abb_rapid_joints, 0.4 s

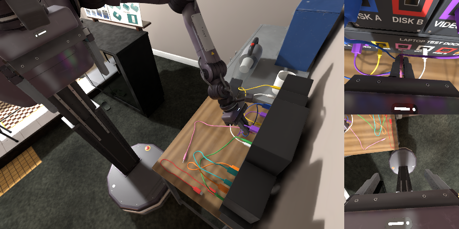R joints 155 16 -111 124 -50 50 -156, 308 -4 495, 0 0 -100, 0 -100 0, 110. L joints 56 60 -104 82 -4 -23 100, 565 367 74, 64 2 -77, 3 -100 0, 8. Torso joints 874. Base. Camera 627 -61 676, -49 41 -77, 77 61 -16
T_ROB_R: MoveAbsJ [154.6,16.4,-111.1,124.0,-49.9,49.9,-155.6], vmax, fine, tool0;
T_ROB_R: g_MoveTo 110.0;
T_ROB_L: MoveAbsJ [56.1,59.9,-104.4,82.5,-3.7,-22.6,99.6], vmax, fine, tool0;
T_ROB_L: g_MoveTo 7.5;
Set_torso [873.6];
Set_base [0.0,0.0,0.0];

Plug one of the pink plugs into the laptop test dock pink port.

T_ROB_L: MoveAbsJ [56.3,59.1,-104.2,81.3,-4.2,-21.7,99.4], vmax, fine, tool0;
T_ROB_L: g_MoveTo 0.0;
Set_base [0.1,0.0,0.0];
